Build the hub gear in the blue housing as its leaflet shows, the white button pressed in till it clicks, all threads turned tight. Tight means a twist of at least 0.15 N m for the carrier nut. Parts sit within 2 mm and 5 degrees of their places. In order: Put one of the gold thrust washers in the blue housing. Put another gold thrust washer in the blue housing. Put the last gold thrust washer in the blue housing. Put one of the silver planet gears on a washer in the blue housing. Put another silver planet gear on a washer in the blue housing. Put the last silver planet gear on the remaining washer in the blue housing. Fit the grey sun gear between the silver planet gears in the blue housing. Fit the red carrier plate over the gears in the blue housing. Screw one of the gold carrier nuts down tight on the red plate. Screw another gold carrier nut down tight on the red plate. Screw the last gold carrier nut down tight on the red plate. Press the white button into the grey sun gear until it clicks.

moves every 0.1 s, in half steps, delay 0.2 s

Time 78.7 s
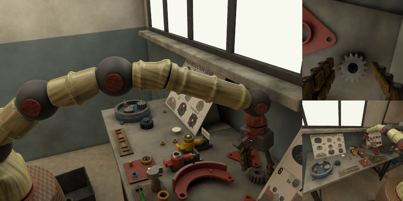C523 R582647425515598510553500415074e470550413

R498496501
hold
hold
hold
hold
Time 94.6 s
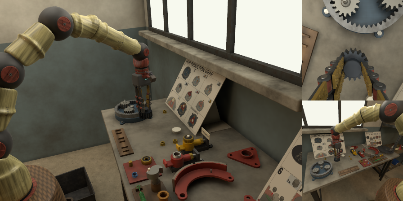C523 R482622537499600500575500566034e417515463

R442458607
R434484617
R434500616
R444524593
R459548566
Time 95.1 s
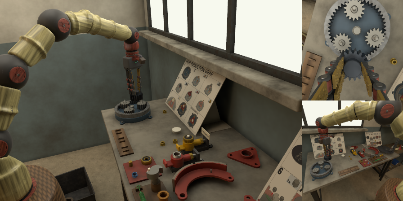C523 R468614563499600499575501566034e413521476

R479556534
R491548512
R498524500
R499504496
hold
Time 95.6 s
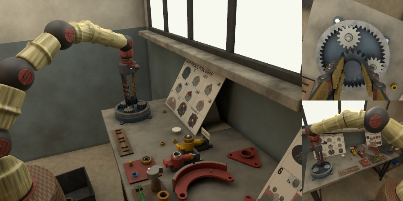C523 R462627573499600500575501566034e412529484

R501492496
hold
hold
hold
R500492494
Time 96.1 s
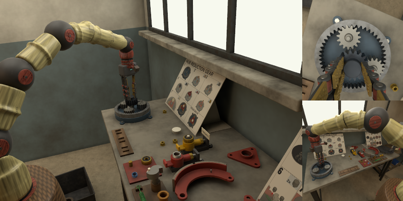C523 R462627573499600500575501566034e412529484

R500496494
R500500494
R499504496498502500500
R499504496
R499504498
R499504498
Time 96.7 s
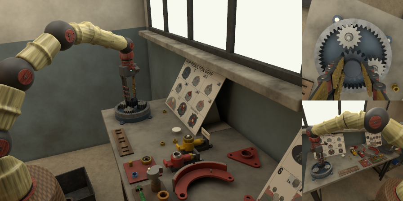C523 R462628572499600499576501565034e413530484

R499504496
R499504496
R501504496
R501504496
R501504496
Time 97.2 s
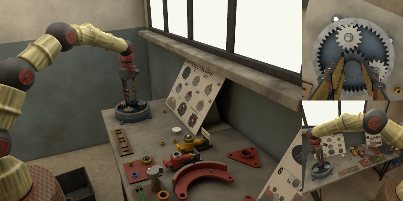C523 R462631573499600499576501565034e413531485

R499504498
R499504498
R499504498
R499504496
R499500496
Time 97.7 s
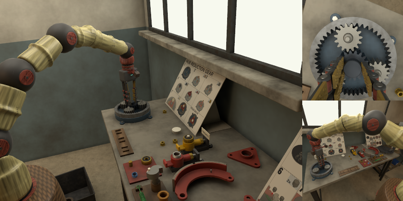C523 R462635573500600499576501565034e413532485

hold
hold
R500498498500500500510
R501498496502500500507
hold
R499498496
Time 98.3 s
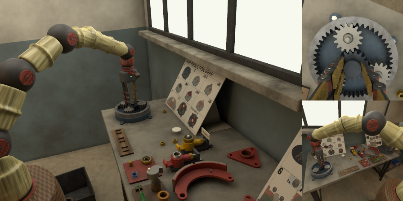C523 R462636573500600499576501565034e413532486

hold
hold
hold
hold
R500472498
R503446495500500500522
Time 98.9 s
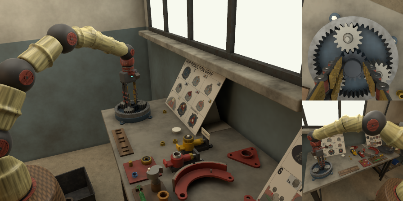C523 R462636573499600500576501565042e413532485

R513422483508504502500
R526424463515508508500
R549442434529516515500
R568470410539524524500
R578490392548532532500
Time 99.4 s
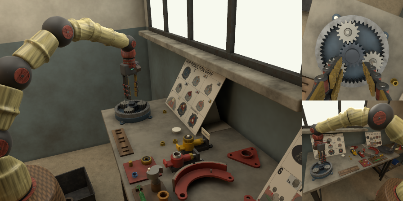C523 R467621567495599510579498561044e415522475

R581494390553534536500
R581496390554536538500
R582496393554534538500
R583496391551532535500
R585494391544530531500
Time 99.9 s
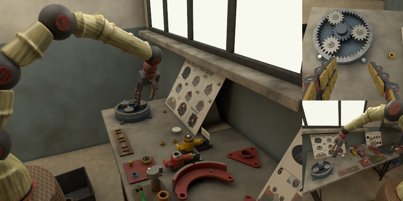C523 R487620540477580555593503536063e427516448

R585494389533530527500
R585494391521530522500
R583496391509530515500
R581496390501530511500
R581496390498532510500
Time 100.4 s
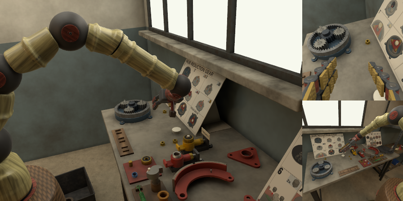C523 R510620512480557579598516512063e440521430

R583496391498532510500
R585496391498530510500
R585498391497530512500
R583498391491532510500
R583496391485532509500
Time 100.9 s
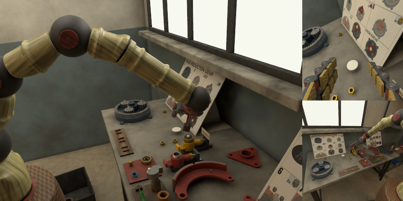C523 R531619484497557582596526486063e446523416

R583494389474534504500
R583498389466536504500
R586502394460538502500
R590508403456538503500
R594526437456536503500
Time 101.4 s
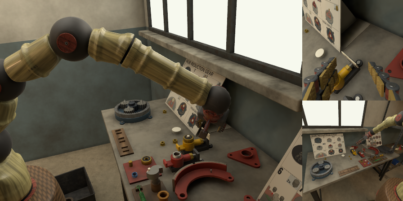C523 R553620455515573567585525453063e448522408

R597544477456534503500
R589564522460530502500
R579564546463524499500
R555554551472514497500
R538534538480508497500
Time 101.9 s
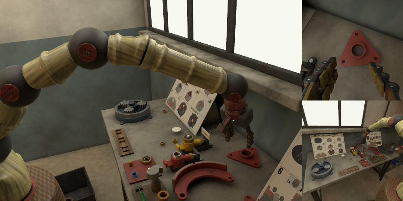C523 R576632450525591533568508427063e459534417

R517514521489504495500
hold
hold
hold
hold
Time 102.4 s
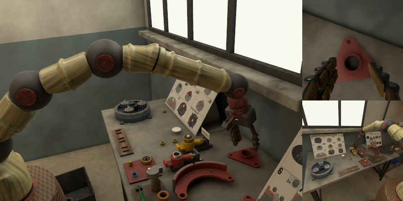C523 R581637455528593523565499424063e463539423

hold
hold
R495496503
R495496505
hold
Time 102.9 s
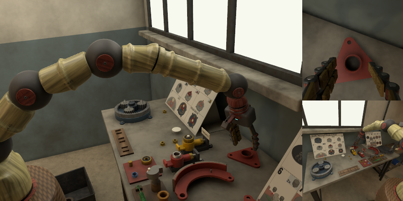C523 R581637456528593523565499424063e463539423

hold
hold
R502510500500500502500
R505526503
R509540506
R509540506
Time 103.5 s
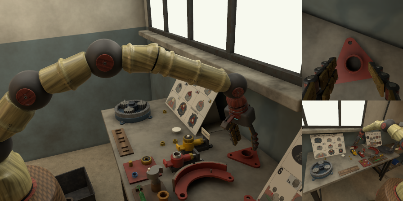C523 R581639456527593523565500424063e464542423

R507530506500500500500
R503520505
R499508504
hold
hold
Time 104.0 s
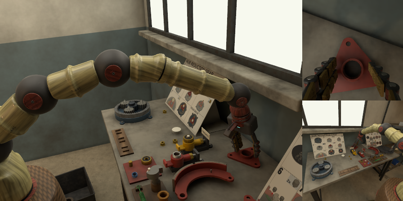C523 R584648458526594523565500424063e467548424

R498494500500500500473
hold
hold
hold
hold
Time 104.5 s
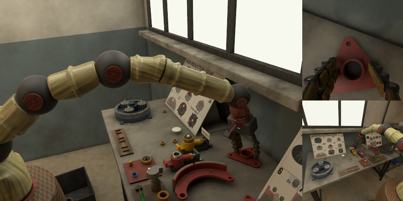C523 R584648458526594523565500424063e468548425

hold
hold
hold
hold
hold
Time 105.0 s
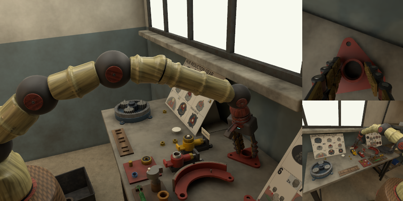C523 R584648458526594523565500424047e467548425

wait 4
R496494499
hold
hold
R488472491
R478444482502500500500
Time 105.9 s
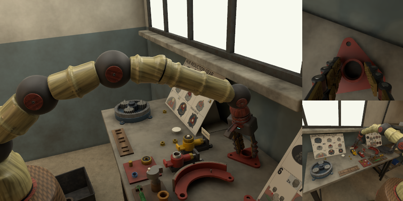C523 R584648458526594523565500424047e467548424

R459406465506500500500
R441382454512502501500
R425372454519504505500
R417374471524504510500
R407394510532504514500
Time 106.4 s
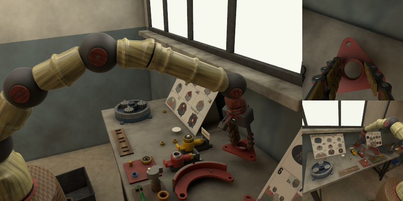C523 R573628450526592530564507424047e456529417

R401420552535504517500
R398448586538504522500
R401462607539502526500
R404474614538500530500
R406478615533500533500
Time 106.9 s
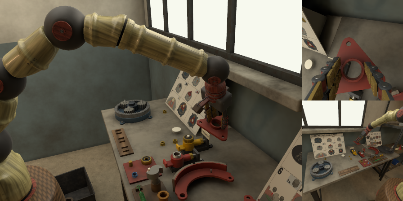C523 R549611463514582555558538428047e442515415

R402482612527500533500
R402486612517500531500
R402488612509500529500
R402494614501500527500
R404496612498500526500
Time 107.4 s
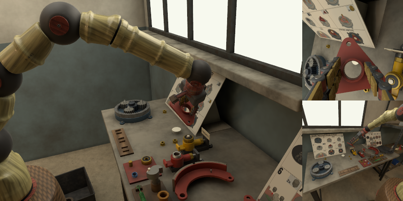C523 R526609491494571570544565437047e438513422

R405498610496502526500
R405498608491504520500
R403502608484504515500
R403504608474506506500
R405508608466510496500
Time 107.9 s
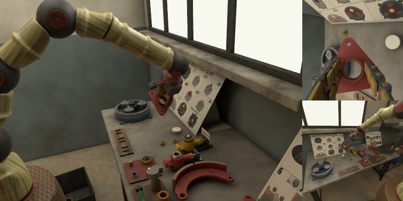C523 R503610518483574565530566431047e430510435

R407508607459514484500
R410508605455516474500
R411508601456516469500
R415506600460518463500
R417504601465518460500
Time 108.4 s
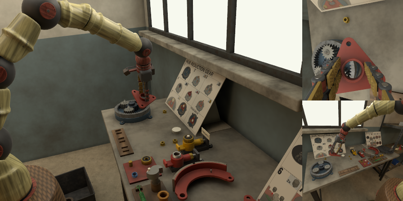C523 R480614546502594534527533409047e412505452

R419504601470516462500
R432518590479512470500
R451532572485510478500
R481544543493506488500
R501544521
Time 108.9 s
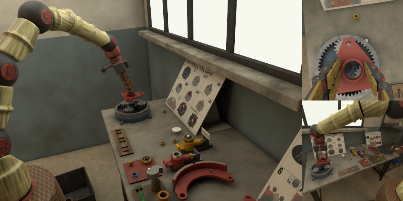C523 R461620570532594508519502402047e399514475

R510528502
hold
hold
hold
hold
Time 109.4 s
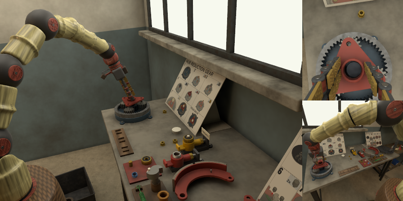C523 R462627573534594507518501402047e400518479

hold
hold
R501492494
R503492495
hold
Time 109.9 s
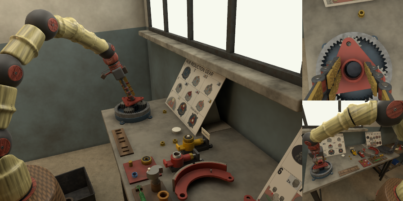C523 R462627573534594507518501402047e400518479

R501494496
hold
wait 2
R497494495
R495496495
R495500495
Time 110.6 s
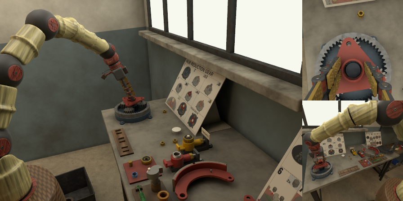C523 R462627573534594507518501402047e400518479

R499504498
R499506498
R499506498
R499504498
R499504496
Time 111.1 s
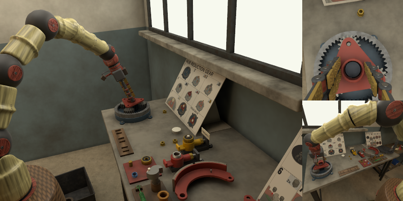C523 R462629573534594507518501402047e401519480

R499506496
R499506496
hold
hold
hold
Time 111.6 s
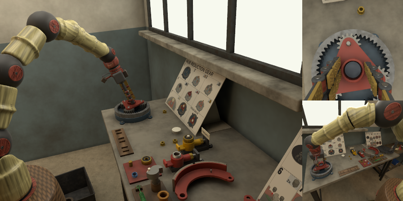C523 R462632573534594507518501402047e401520480

R501498496500500500510
R501498496500500500506
hold
R499498498
hold
hold
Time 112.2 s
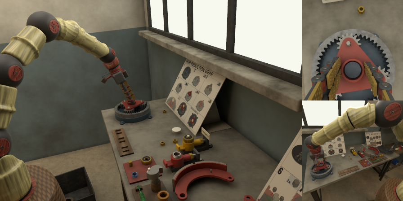C523 R462632573534594507518501402052e401520480

hold
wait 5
R491472496500498500482
R485448492500496502500
R500430494497492503500
R525438492494488509500
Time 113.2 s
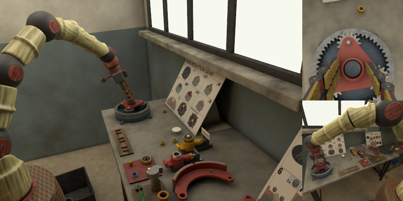C523 R460628572534594508519501402053e400518479

R568462498490482516500
R605486499488476522500
R626502500488472524500
R628502501490472524500
R607504500493476521500
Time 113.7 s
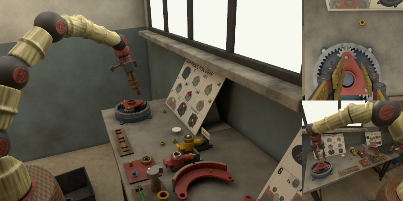C523 R478620572520598504536497407035e413525481

R585506498496480516500
R570510499497482512500
R564512499497484512500
R548524498498486508500
R528534495499490506500
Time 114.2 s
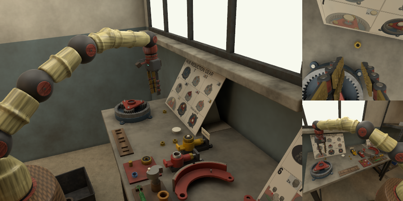C523 R501622573504600501553499415035e433550489

R516532494500490502500
R512532495500492502500
R512534495500492502500
R508544492500492502500e526632519
R504550491500494502500e513578505
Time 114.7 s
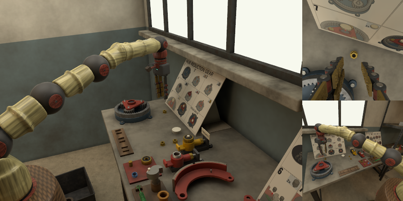C523 R507631573500600500560500420035e440570492

R497544489e502514499
R493516488e497484495
R491500487e499502498
Re500522502
Re501526502
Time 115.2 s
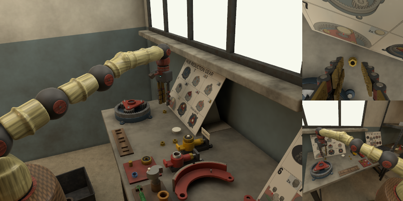C523 R508639573499600500562500422035e441575493

Re501524502
hold
hold
R487512484e495492495
R485530484502502499500
